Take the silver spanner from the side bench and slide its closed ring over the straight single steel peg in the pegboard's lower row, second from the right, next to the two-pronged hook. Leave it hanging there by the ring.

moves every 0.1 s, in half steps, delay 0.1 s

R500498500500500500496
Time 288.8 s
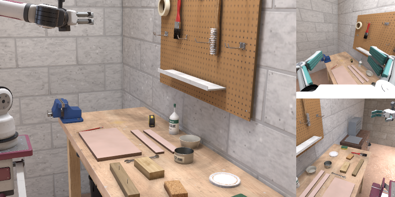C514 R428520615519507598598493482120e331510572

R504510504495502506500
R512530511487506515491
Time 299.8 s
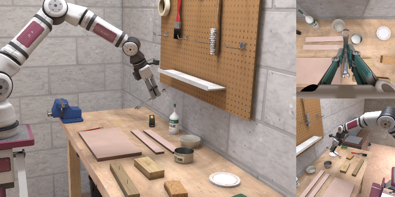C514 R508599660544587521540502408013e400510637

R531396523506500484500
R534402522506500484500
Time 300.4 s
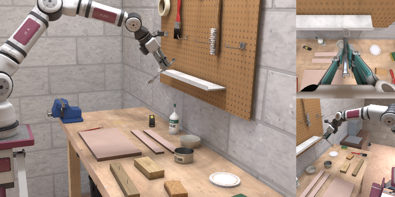C514 R520567668559576526540501408013e398508636

R545408528506500484500
R545416528506500484500
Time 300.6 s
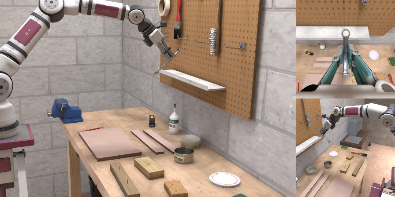C514 R525557671563573528540501408013e400510636

R544422526506500487500
R539436522505500488500
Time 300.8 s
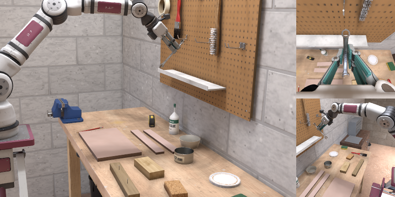C514 R530549674566569529540501408013e404513636

R533448517504500490500
R525464512504500493500
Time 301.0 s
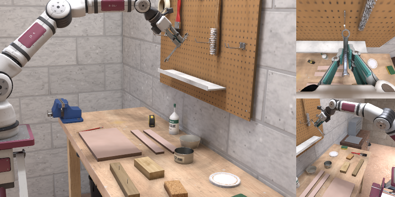C514 R534543676569566530540500408013e408516636

R516476509503500494500
hold
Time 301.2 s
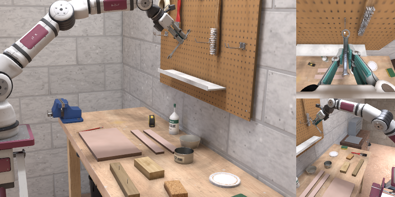C514 R536541677570565531540501408013e410517636

R500494500
hold
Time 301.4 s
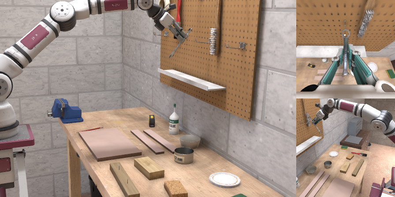C514 R537541678570564531540500408013e410518636

hold
R502508504
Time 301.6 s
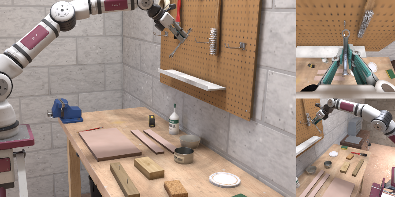C514 R537541677570564531540500408013e411518636

R508520510499500501500
R512526511497500503500
